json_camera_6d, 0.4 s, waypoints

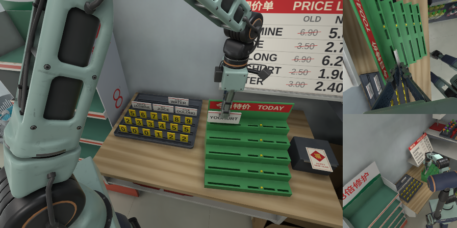R 183 -6 629, 5 73 68, -15 68 -72, 5. Base. Camera 658, -5 -73 -68
{"arm": {"position": [0.183, -0.006, 0.629], "rotation": [0.988, 0.069, -0.139, -0.148, 0.682, -0.717], "gripper": 0.005}, "base": [0.000, 0.000, 0.000]}

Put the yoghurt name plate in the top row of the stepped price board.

{"arm": {"position": [0.196, -0.007, 0.641], "rotation": [0.988, 0.060, -0.145, -0.147, 0.685, -0.714], "gripper": 0.000}, "base": [0.000, 0.000, 0.000]}
